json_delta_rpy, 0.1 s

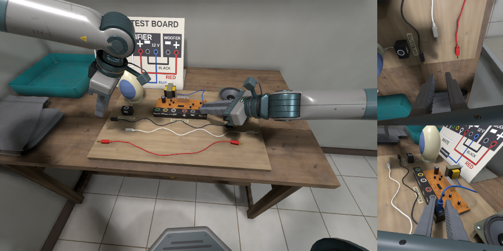R 565 -88 874, 52 69 -50, 80 -60 1, 21. L 522 259 927, 4 50 -86, -100 9 0, 24. Camera 132 -4 1288, 65 -3 -76, -5 -100 0

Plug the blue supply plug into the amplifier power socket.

{"right": {"position": {"x": -0.5, "y": -0.3, "z": 0.3}, "grip": 0.20}, "left": {"position": {"x": -0.3, "y": -0.4, "z": 0.0}}}
